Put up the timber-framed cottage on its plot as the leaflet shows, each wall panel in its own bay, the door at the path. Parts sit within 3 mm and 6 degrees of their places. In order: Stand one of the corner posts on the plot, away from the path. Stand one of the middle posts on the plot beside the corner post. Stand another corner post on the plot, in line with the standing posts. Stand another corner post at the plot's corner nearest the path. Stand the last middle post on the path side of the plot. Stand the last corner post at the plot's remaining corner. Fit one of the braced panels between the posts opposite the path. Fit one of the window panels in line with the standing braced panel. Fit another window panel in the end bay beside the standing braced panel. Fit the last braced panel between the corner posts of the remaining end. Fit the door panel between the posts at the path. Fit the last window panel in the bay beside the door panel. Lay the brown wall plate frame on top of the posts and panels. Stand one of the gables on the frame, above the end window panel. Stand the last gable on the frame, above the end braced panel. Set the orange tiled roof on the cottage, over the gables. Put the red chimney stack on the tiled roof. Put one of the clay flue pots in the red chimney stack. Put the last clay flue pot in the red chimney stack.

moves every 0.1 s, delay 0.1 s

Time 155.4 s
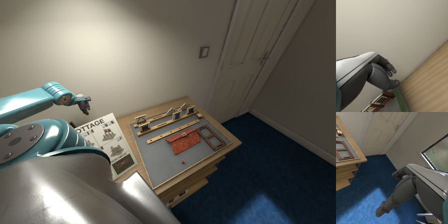C542 R600578263500600500568500573096t515488623i521606624m504606625e617554185 L387605372497600508541509409022t515472625i521435626m504435626e379548275 E543541

L556495502
L556496501499499500500
L556498499499498499500
L556500498499498499500
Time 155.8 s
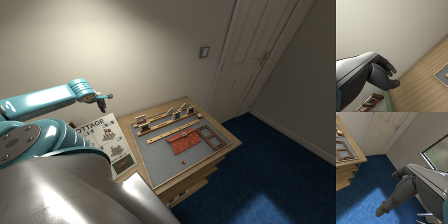C542 R600578263500600500568500573096t515488623i521606624m504606625e617554185 L411603372497600508542509410022t515472625i521435626m504435626e381549286 E543541

L556502498499498499500
L555505498498498500500
L555509497
L554515497498499499500
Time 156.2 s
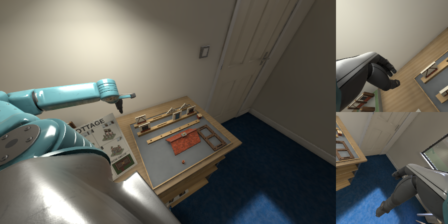C542 R600578263500600500568500573096t515488623i521606624m504606625e617554185 L435604371497600507545507411022t515472625i521435626m504435626e388547304 E543541

L551521497498499499500
L542529498
L531537498499499500500
L519536499
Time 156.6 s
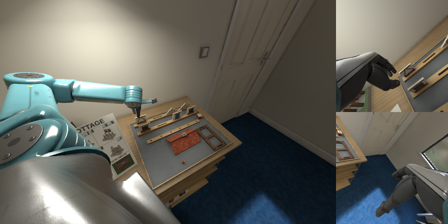C542 R600578263500600500568500573096t515488623i521606624m504606625e617554185 L456613370497600504546505412022t515472625i521435626m504435626e402544324 E543541

L508529499
L502518500
L500508500500500499500
hold
